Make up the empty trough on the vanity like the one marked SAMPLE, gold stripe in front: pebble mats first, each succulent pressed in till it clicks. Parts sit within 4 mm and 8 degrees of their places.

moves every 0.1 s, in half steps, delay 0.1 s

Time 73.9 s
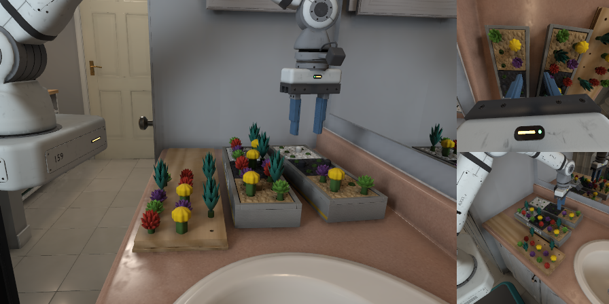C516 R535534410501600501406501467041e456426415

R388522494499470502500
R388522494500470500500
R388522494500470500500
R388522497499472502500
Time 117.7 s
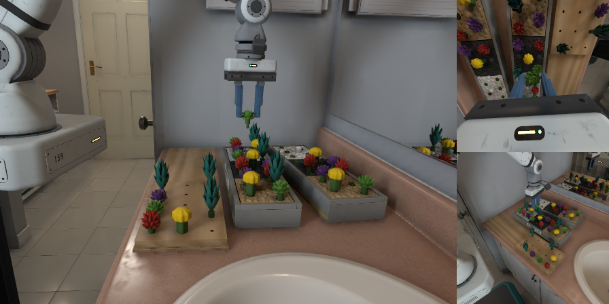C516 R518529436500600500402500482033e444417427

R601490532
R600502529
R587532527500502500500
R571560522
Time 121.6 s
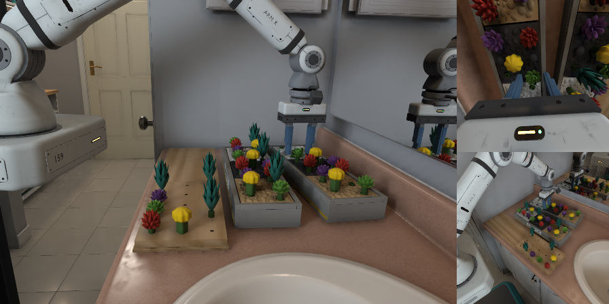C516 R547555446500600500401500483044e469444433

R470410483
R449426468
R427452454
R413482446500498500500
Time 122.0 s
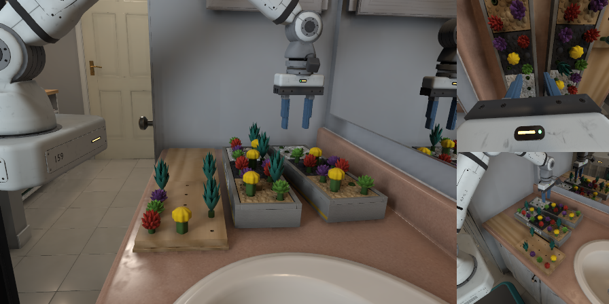C516 R541537442500600500401500483044e460432431

R410502444
R410512444
R410514444
R408514443499498502500
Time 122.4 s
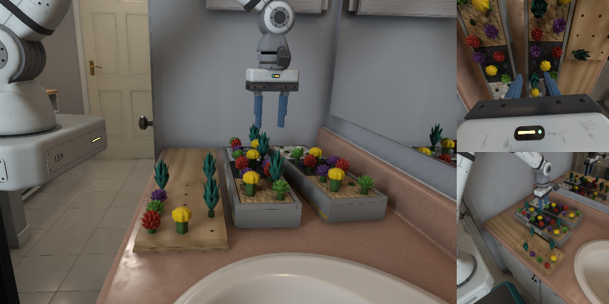C516 R523536430501600500402501482044e449420424

R408514443
R410516444
R410516444500498500500
R410514444
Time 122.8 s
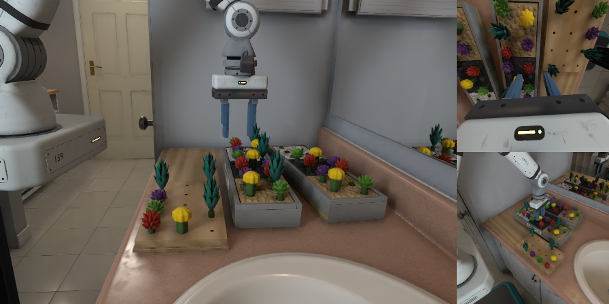C516 R504539417500600500402500481044e439413419

R408514443
R409514445
R410514447499498502500
R418514450
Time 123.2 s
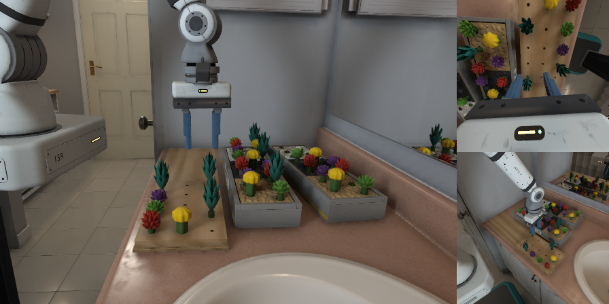C516 R482543404501600500402501480044e428407412

R429512455
R446508465
R461506476
R478504486
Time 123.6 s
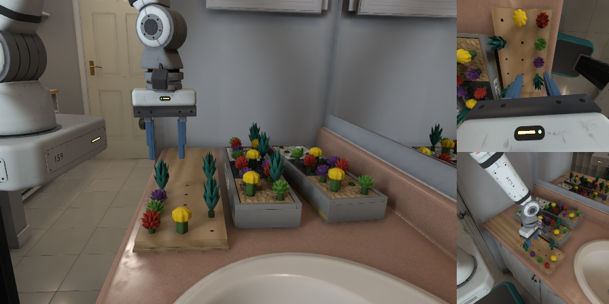C516 R470545395500600500402501479044e424406409

hold
hold
hold
R500538500
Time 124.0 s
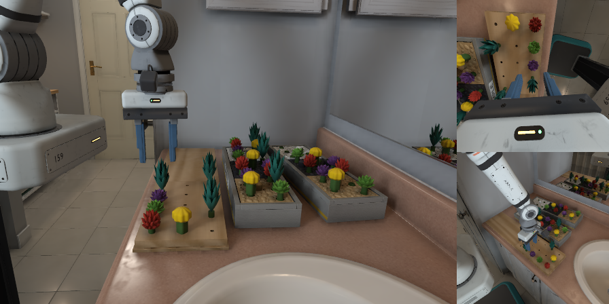C516 R467546393500600500402500479044e423406408

R501574498
R501586498
R501570498
R497546500
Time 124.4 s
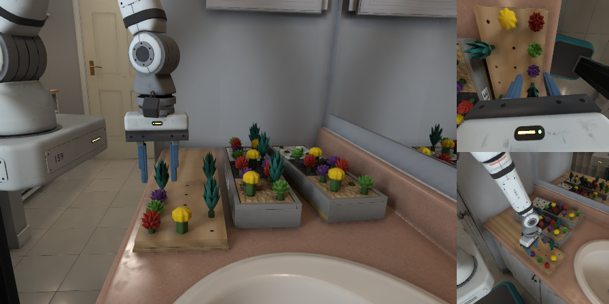C516 R468558393500600500402500479044e435412404

R500528500
R500512500
hold
hold
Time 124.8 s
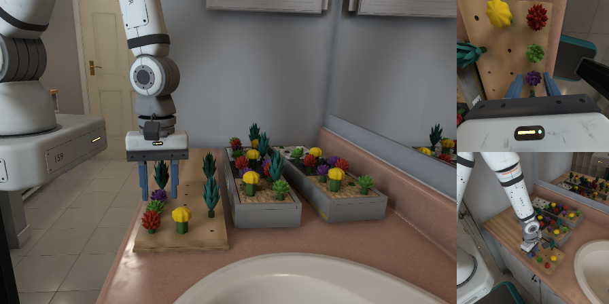C516 R467565393500600500402500479044e442417401

R500500500500500500460
R500500500500500500460
R500500500500500500460
R499498502500500500463
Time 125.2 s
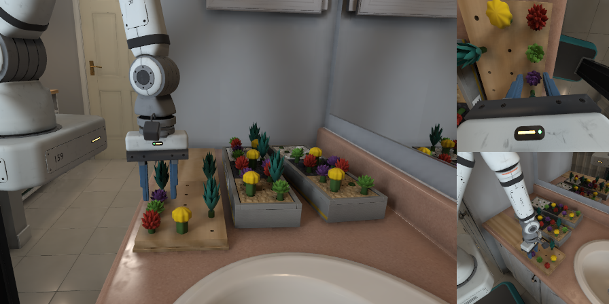C516 R467565393500600500402500479037e442417401

hold
R500500500
hold
hold
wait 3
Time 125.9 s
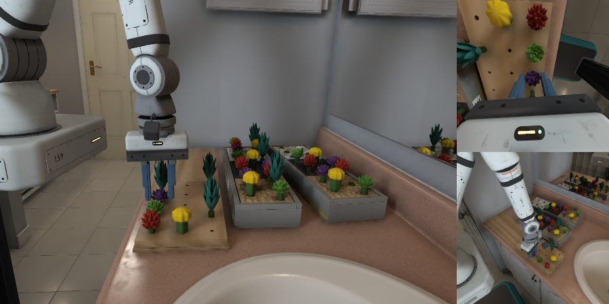C516 R467565393500600500402500479033e442417402

R500470500
R502438501
R504412505
R513404512
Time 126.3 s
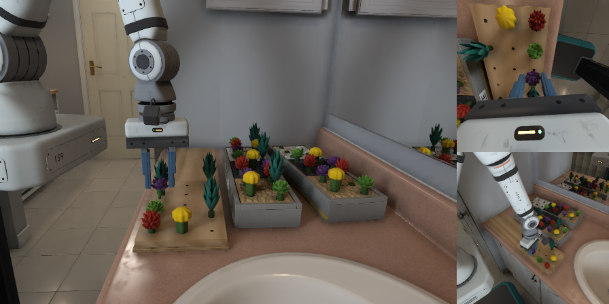C516 R467556393500600500402500479033e436413404

R534408525
R553420539
R568444552
R580466561
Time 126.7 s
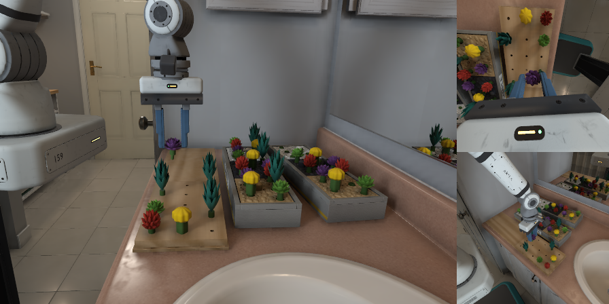C516 R477537402500600499402500479032e421404413

R586480565503502500500
R588486567
R586486565501502498500
R588488567
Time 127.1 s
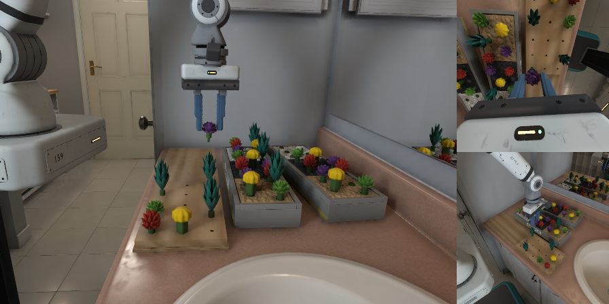C516 R493534414500600500402500480032e427407417

R588488567
R588488567500502500500
R586486565
R588486567
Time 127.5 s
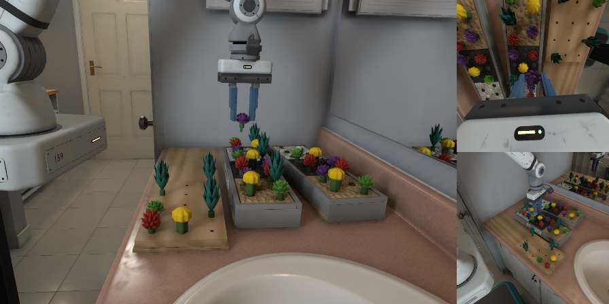C516 R511531429500600499402499482032e438412423

R589486565
R587488564501502498500
R586492565
R585502567
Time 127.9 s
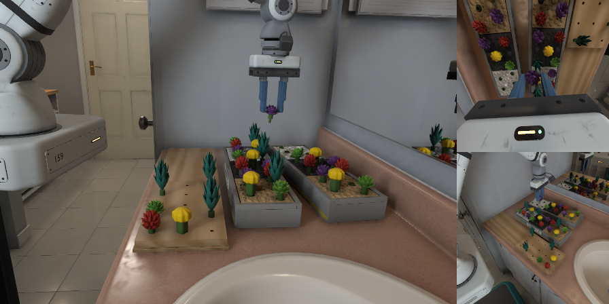C516 R531528445500600500402500482032e451423431

R578528560
R567554551
R544572532501502498500
R523576517
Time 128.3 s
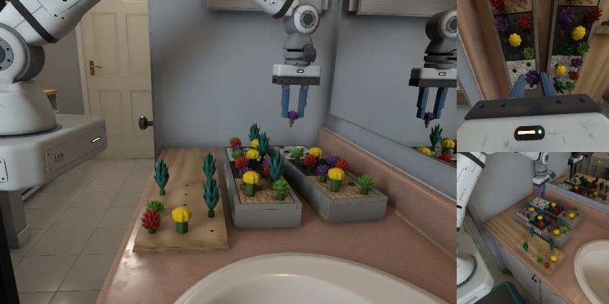C516 R544535455499600500402499483032e461434436

R506564505
R502548501
R498526499
hold
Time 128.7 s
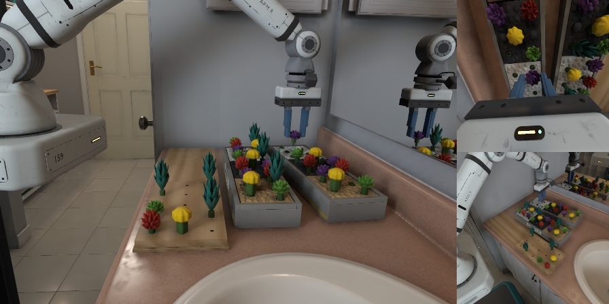C516 R546548457500600500401500483032e467442438

hold
hold
R500516500
R499532502
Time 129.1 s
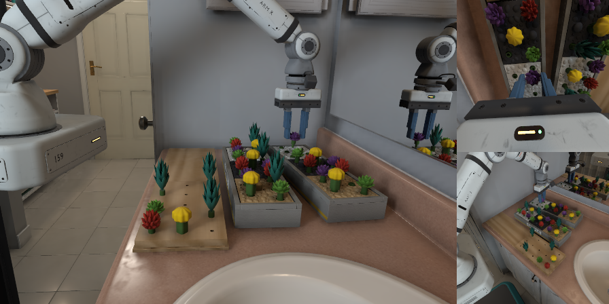C516 R546548456500600500401500483032e467442438

R499536502
R500526500
R498512499
hold
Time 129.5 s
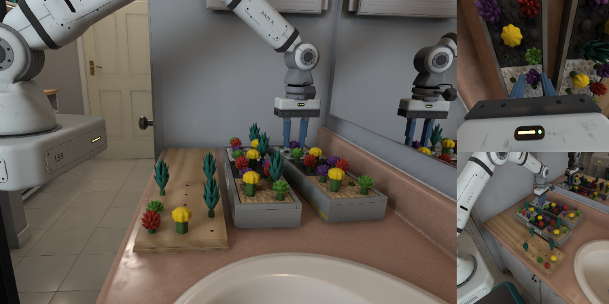C516 R546555457501600500401501483032e469445439

hold
R497514500
R497524500
R497526500
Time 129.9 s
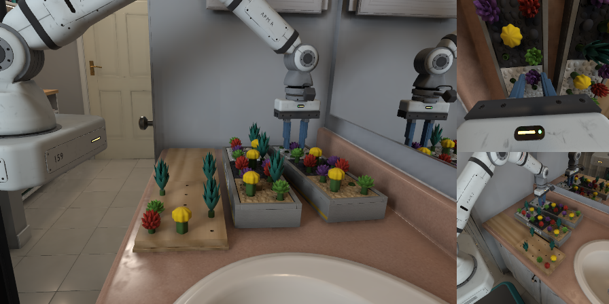C516 R546556457501600500401501483032e469446439

R497522498
hold
hold
R498510499
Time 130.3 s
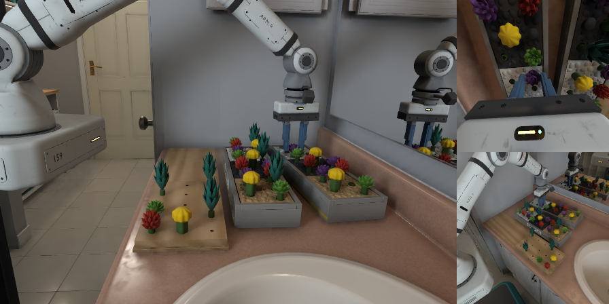C516 R546557457501600501401502484032e470446439

R498498499
R498496499
hold
hold
R498496499499500502512
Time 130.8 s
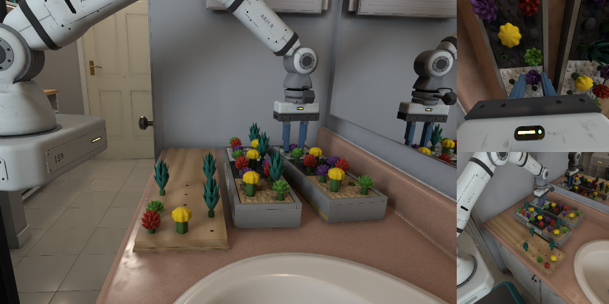C516 R546557457501600501401501483032e469446439

hold
hold
hold
hold
hold
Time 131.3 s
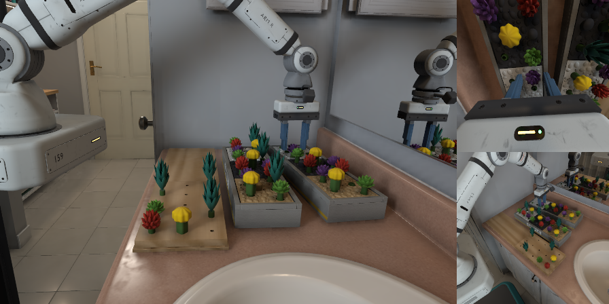C516 R546556457501600500401501483044e469446439

hold
hold
R498470499
R498440496500498500500
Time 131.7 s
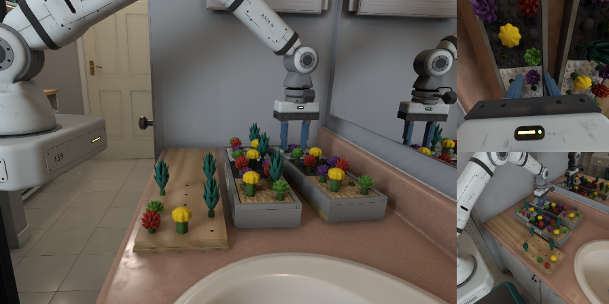C516 R546556457500600500401500483044e469446439

R489416485500496500500
R475414469500494500500
R457432446500488500500
R443458429500482500496
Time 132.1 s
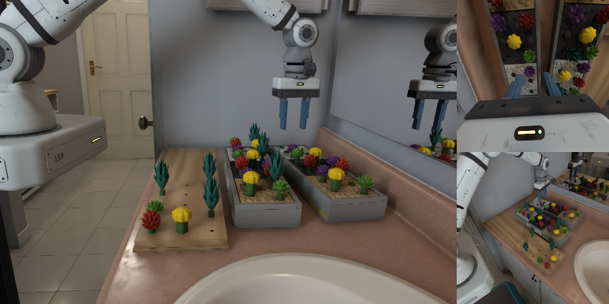C516 R541538450501600500402501478044e461433434

R437486417499480502500
R435502416499480502500
R434510414499482502500
R434512414500482500500
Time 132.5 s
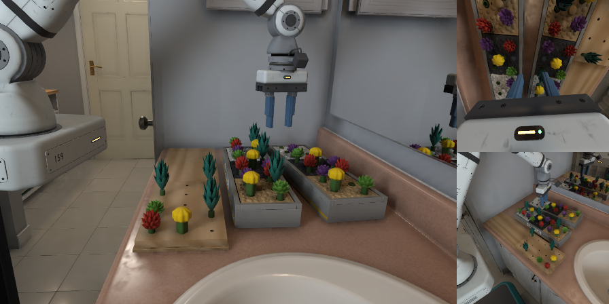C516 R530537434500600500406500466040e454425428

R434512414500480500500
R434512414499480502500
R434510414499480502500
R434512414500480500500
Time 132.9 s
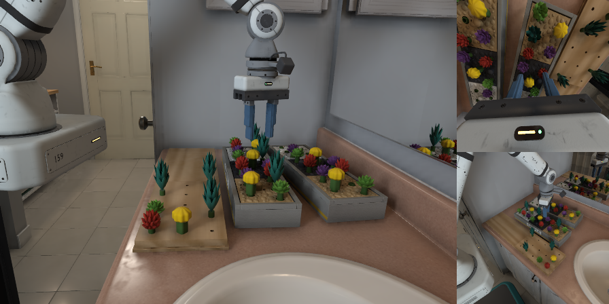C516 R514540414500600500413500451040e446417417

R434512414500480500500
R435510416499480502500
R435510416499480502500
R434512414499482502500
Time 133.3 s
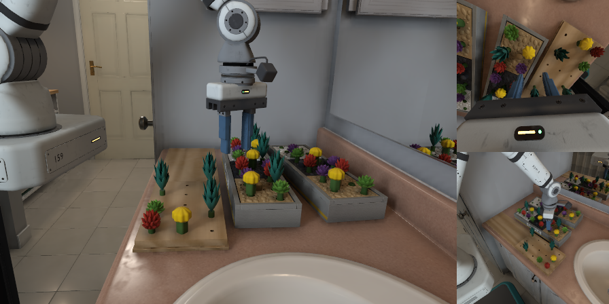C516 R503542397500600500420500440040e441415410

R434512414500482500500
R436512418500480500500
R441510425497482500500
R450508433497486500500
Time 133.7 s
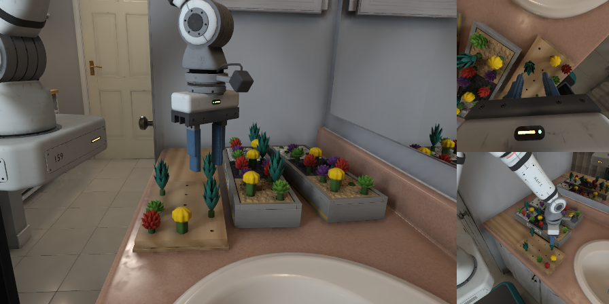C516 R488545377500600500430501429040e434413400

R461506449499488502500
R471504462500490500500
R485502479
R495500494
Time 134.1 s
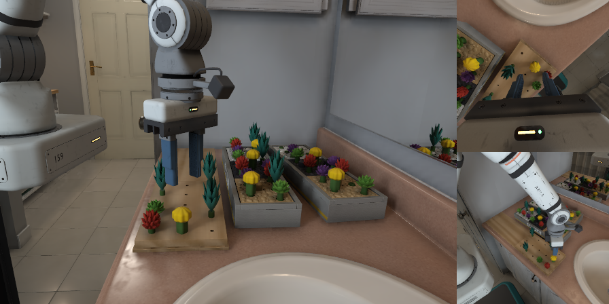C516 R482546369501600501435501424040e432412395

hold
hold
R500536500
R500572500
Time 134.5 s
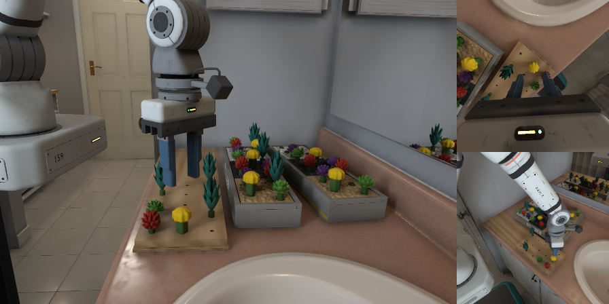C516 R482548369501600500435500424040e433414394

R500582500
R500568500
R497546500
R500526500
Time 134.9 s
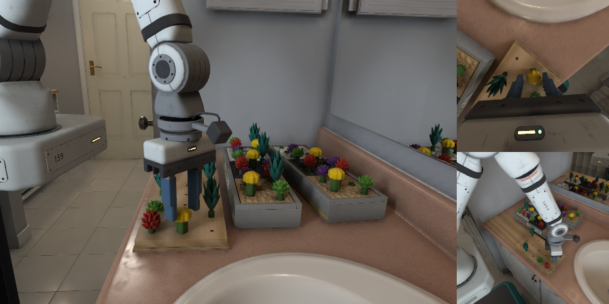C516 R482562369500600500435500424040e441420390

R500510500
hold
hold
R500500500500500500460
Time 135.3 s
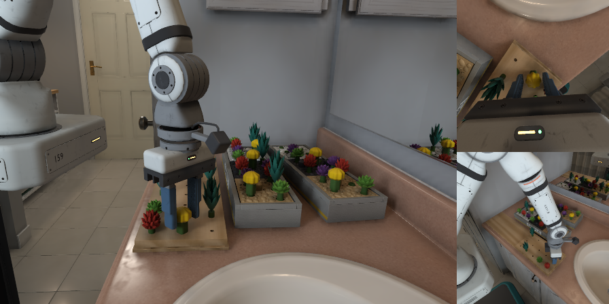C516 R482564369500600500435500424040e444422389

hold
hold
hold
hold
hold
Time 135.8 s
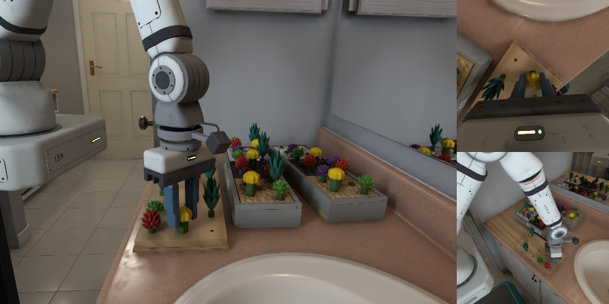C516 R482564369500600500435500424028e444422389

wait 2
R500470500
R500436500
R504408505
R511400513500502500500
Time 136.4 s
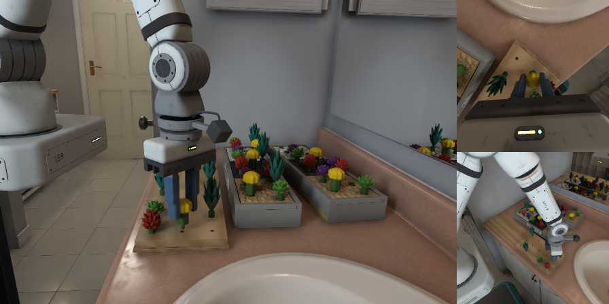C516 R482558369500600500435500424028e440419391

R528404530500508500500
R542420551502512501500
R556448569502514501500
R568472580500516500500
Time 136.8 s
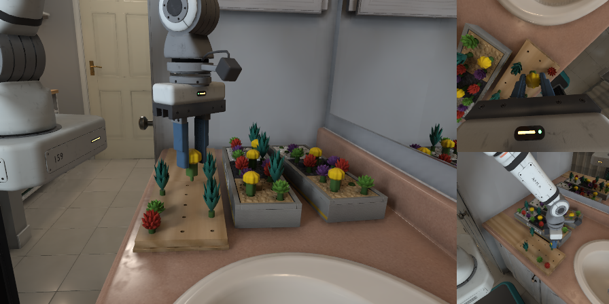C516 R487538375500600500431500427028e430410400

R575488584500518500500
R573494586500518500500
R572498585503518500500
R573498586501518498500
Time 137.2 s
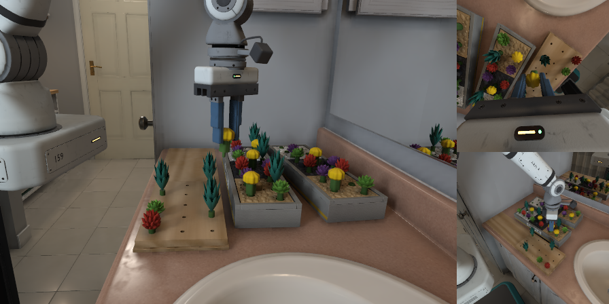C516 R503534395500600499422499438028e437412410

R573498586501518498500
R573496586500518500500
R573496586500518500500
R573498586501518498500
